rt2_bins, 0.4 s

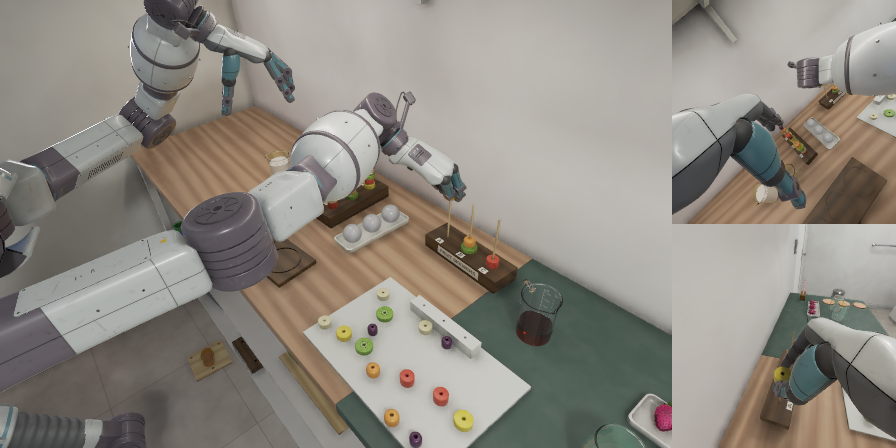R 1048 47 175, 46 12 -88, 24 -97 0, 12, tips 22 35 153, 23 80 155, 9 55 79. L 688 274 398, 0 0 -100, -100 0 0, 119, tips 21 14 152, 30 -130 154, 6 -130 154. Base. Camera 584 -700 756, 19 78 -60, 94 -32 -11

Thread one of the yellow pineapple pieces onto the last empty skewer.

0 128 128 126 128 128 128 255 128 128 128 128 128 128 128 128 128 128 128 128 128 128 128 0 128 128 128 128 128 128 128 128 128 128 128 128
